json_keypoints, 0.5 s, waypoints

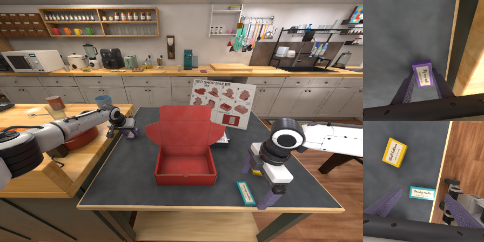R 393 -265 61, 0 0 -100, -100 0 0, 119. L 741 314 21, 47 1 -88, -1 100 0, 47. Base. Head 0 34. Camera 158 0 518, 83 0 -57, 0 -100 0
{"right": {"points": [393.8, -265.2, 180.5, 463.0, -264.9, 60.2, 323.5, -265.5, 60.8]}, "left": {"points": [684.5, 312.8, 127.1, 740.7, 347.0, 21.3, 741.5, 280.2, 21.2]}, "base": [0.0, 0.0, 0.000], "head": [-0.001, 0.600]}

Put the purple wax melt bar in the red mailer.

{"left": {"points": [648.8, 305.8, 195.0, 705.0, 335.1, 89.2, 705.6, 278.2, 89.1]}, "base": [0.0, -0.1, 0.000]}
